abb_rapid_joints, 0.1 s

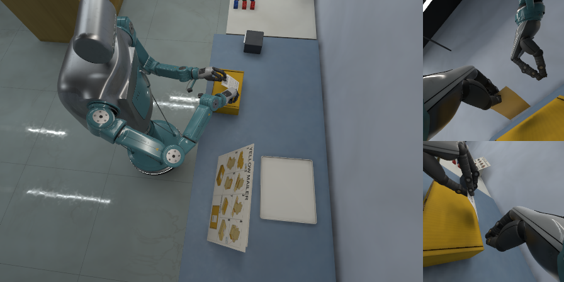R joints 73 24 -70 93 44 -51 26, 596 -1 932, 23 14 -96, 71 65 27, 0, tips 14 39 124, 22 48 125, 4 51 125. L joints 7 11 -24 115 -60 -22 64, 553 118 952, 89 -11 -44, -43 6 -90, 0, tips 15 -40 124, 21 -50 126, 4 -52 125. Torso joints 277. Base. Camera 524 -602 1920, -3 35 -93, 100 1 -3
T_ROB_R: MoveAbsJ [72.9,24.5,-70.2,92.9,43.5,-51.2,25.8], vmax, fine, tool0;
T_ROB_R: g_MoveTo 0.0;
T_ROB_R: Set_thumb [13.5,39.3,123.6];
T_ROB_R: Set_index [21.6,47.9,124.8];
T_ROB_R: Set_middle [4.2,50.8,125.1];
T_ROB_L: MoveAbsJ [7.5,10.5,-24.2,115.3,-60.5,-21.8,64.5], vmax, fine, tool0;
T_ROB_L: g_MoveTo 0.0;
T_ROB_L: Set_thumb [15.5,-40.0,123.7];
T_ROB_L: Set_index [21.4,-50.1,125.5];
T_ROB_L: Set_middle [4.4,-51.7,125.2];
Set_torso [277.2];
Set_base [0.0,0.0,0.0];

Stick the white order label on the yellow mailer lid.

T_ROB_R: Set_thumb [13.8,42.5,122.6];
T_ROB_R: Set_index [22.6,49.9,124.8];
T_ROB_R: Set_middle [4.3,50.0,124.6];
T_ROB_L: MoveAbsJ [5.1,8.9,-22.9,111.3,-74.6,-17.8,77.5], vmax, fine, tool0;
T_ROB_L: Set_thumb [17.4,-50.9,119.8];
T_ROB_L: Set_index [20.2,-40.9,121.8];
T_ROB_L: Set_middle [4.1,-47.8,123.4];
